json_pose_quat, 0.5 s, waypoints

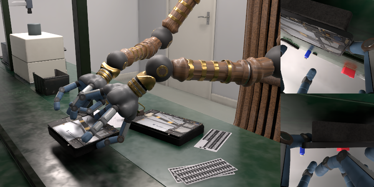R 891 -162 90, 81 19 -56, 25 75 62, 94, tips 0 -60 180, -22 0 138, 0 54 179, -54 0 179. L 908 13 102, 71 -33 -63, -46 46 -76, 96, tips 0 58 179, 146 0 157, 0 -58 179, -146 0 157. Camera 1280 827 478, -55 -79 -29, -82 57 -1
{"right": {"position": [0.891, -0.162, 0.090], "rotation": [0.405, 0.262, 0.843, 0.240], "gripper": 0.094, "thumb": [0.000, -0.060, 0.180], "index": [-0.022, 0.000, 0.138], "middle": [0.000, 0.054, 0.179], "ring": [-0.054, 0.000, 0.179]}, "left": {"position": [0.908, 0.013, 0.102], "rotation": [0.271, -0.398, 0.809, -0.337], "gripper": 0.096, "thumb": [0.000, 0.058, 0.179], "index": [0.146, 0.000, 0.157], "middle": [0.000, -0.058, 0.179], "ring": [-0.146, 0.000, 0.157]}}

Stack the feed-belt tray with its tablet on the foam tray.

{"right": {"position": [0.823, -0.146, 0.112], "rotation": [0.398, 0.241, 0.848, 0.254], "gripper": 0.080, "thumb": [0.000, -0.055, 0.179], "middle": [0.000, 0.055, 0.179], "ring": [-0.055, 0.000, 0.179]}, "left": {"position": [0.830, 0.022, 0.124], "rotation": [0.281, -0.420, 0.796, -0.332], "gripper": 0.081, "thumb": [0.000, 0.054, 0.179], "ring": [-0.145, 0.000, 0.158]}}
